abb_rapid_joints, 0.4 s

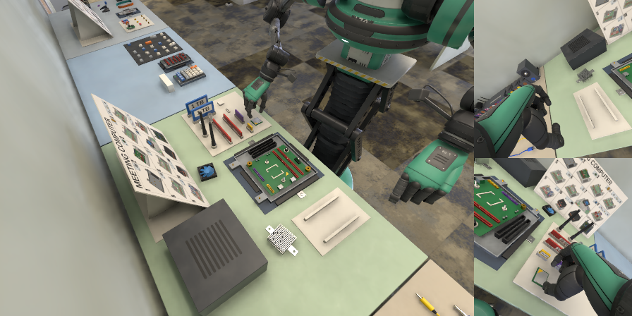R joints -23 47 -20 138 -1 -71 57, 309 -209 48, 0 0 -100, 99 -15 0, 22, tips 15 21 125, 15 72 125, 7 44 74, -10 40 66, -21 39 60. L joints -6 57 12 129 49 -79 26, 414 329 215, 1 0 -100, -100 2 -1, 24, tips 17 -20 107, 16 -74 108, 6 -44 74, -10 -40 66, -21 -39 59. Torso joints 383. Base. Camera 846 295 703, -39 -47 -79, -72 69 -5
T_ROB_R: MoveAbsJ [-22.8,46.6,-19.9,137.6,-1.3,-71.3,56.8], vmax, fine, tool0;
T_ROB_R: g_MoveTo 21.6;
T_ROB_R: Set_thumb [14.8,21.4,124.6];
T_ROB_R: Set_index [15.0,72.3,125.3];
T_ROB_R: Set_middle [6.5,43.7,74.1];
T_ROB_R: Set_ring [-9.7,40.2,65.9];
T_ROB_R: Set_little [-21.0,38.7,59.7];
T_ROB_L: MoveAbsJ [-6.0,57.1,11.9,128.9,49.0,-78.6,25.8], vmax, fine, tool0;
T_ROB_L: g_MoveTo 24.4;
T_ROB_L: Set_thumb [16.5,-19.6,106.7];
T_ROB_L: Set_index [16.4,-74.5,107.7];
T_ROB_L: Set_middle [6.2,-43.6,73.9];
T_ROB_L: Set_ring [-9.9,-40.4,65.8];
T_ROB_L: Set_little [-21.4,-39.3,59.3];
Set_torso [382.9];
Set_base [0.0,0.0,0.0];

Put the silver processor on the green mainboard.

T_ROB_R: MoveAbsJ [-22.9,46.3,-20.2,137.2,-1.8,-70.9,56.8], vmax, fine, tool0;
T_ROB_R: g_MoveTo 22.0;
T_ROB_R: Set_thumb [14.5,21.3,124.4];
T_ROB_R: Set_index [14.9,72.4,125.3];
T_ROB_R: Set_middle [6.5,43.7,74.2];
T_ROB_R: Set_ring [-9.8,40.2,65.4];
T_ROB_R: Set_little [-20.7,38.7,59.8];
T_ROB_L: MoveAbsJ [-5.9,57.1,12.0,129.0,49.1,-78.7,25.8], vmax, fine, tool0;
T_ROB_L: g_MoveTo 24.7;
T_ROB_L: Set_thumb [16.8,-19.4,106.7];
T_ROB_L: Set_index [16.4,-74.3,107.6];
T_ROB_L: Set_middle [6.2,-43.7,73.9];
T_ROB_L: Set_little [-21.2,-39.3,59.4];
Set_base [0.0,0.1,0.0];
